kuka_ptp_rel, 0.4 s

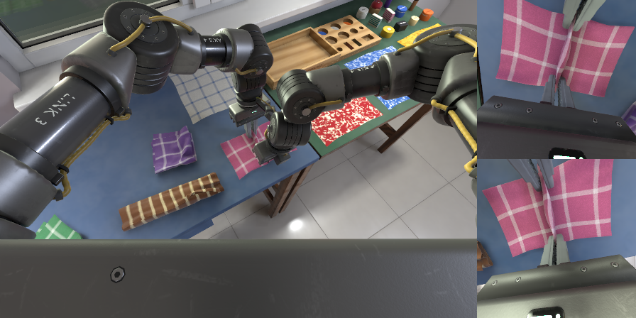R joints 79 17 -107 111 -68 -29 154, 447 -87 798, 20 11 -97, 46 -89 0, 4. L joints 85 -13 -119 53 -62 21 8, 537 -41 798, -14 -8 -99, -46 89 -1, 8. Torso joints 736. Base. Head 0 62. Camera 115 0 1412, 47 0 -88, 0 -100 0

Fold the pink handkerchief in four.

R: PTP_REL {A1 2.03, A2 0.05, A3 1.13, A4 2.17, A5 -2.07, A6 1.67, A7 2.58}
R: GRIP(0.0)
L: PTP_REL {A1 2.02, A2 0.98, A3 1.67, A4 2.71, A5 -1.38, A6 -0.14, A7 1.02}
L: GRIP(4.9)
